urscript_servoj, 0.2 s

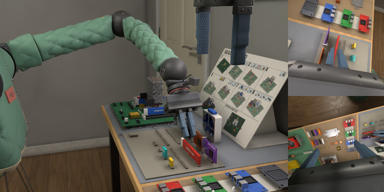R joints 1 113 19 106 -63 101 -158, 577 -591 362, 0 0 -100, 0 100 0, 110. L joints 105 14 -107 104 -77 37 -3, 671 -268 72, 2 -61 -79, -100 -3 0, 13. Torso joints 499. Base. Camera 324 -1054 435, 25 93 -28, 96 -26 -2
servoj([0.0090, 1.9645, 0.3347, 1.8415, -1.0960, 1.7658, -2.7573]) # right
rq_move(0) # right
servoj([1.8314, 0.2520, -1.8600, 1.8158, -1.3452, 0.6380, -0.0610]) # left
rq_move(226) # left
set_torso([0.499])
set_base([0.000, 0.000, 0.0000])

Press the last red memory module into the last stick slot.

servoj([0.0108, 1.9644, 0.3350, 1.8433, -1.0955, 1.7662, -2.7556]) # right
servoj([1.8060, 0.2429, -1.8454, 1.7990, -1.3281, 0.6450, -0.1156]) # left
set_base([0.000, 0.000, -0.0002])
